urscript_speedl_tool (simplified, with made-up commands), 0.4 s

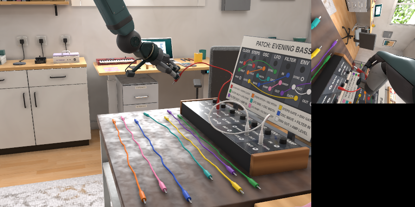R 88 212 1053, 78 62 -9, 15 -5 99, 0, tips 18 36 105, 19 55 108, 6 45 62. Camera 1188, 0 28 96, 100 1 0

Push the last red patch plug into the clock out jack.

speedl(in_tool([-0.131, 0.086, 0.153, 0.01, -0.38, -0.17]), a=5)
rq_move(255)
set_thumb([0.000, 0.003, -0.003])
set_index([0.002, -0.007, -0.003])
set_middle([0.000, 0.000, 0.000])
